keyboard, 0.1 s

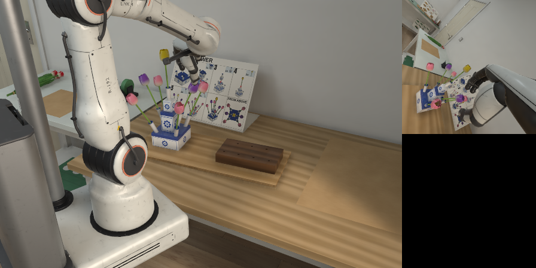R -50 476 1290, 8 89 44, -38 -38 84, 59, tips 21 26 176, 33 107 178, 9 107 178, -14 57 93, -30 56 85. Base. Camera 850, -1 49 87, 100 2 0

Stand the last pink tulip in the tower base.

> d2 r4
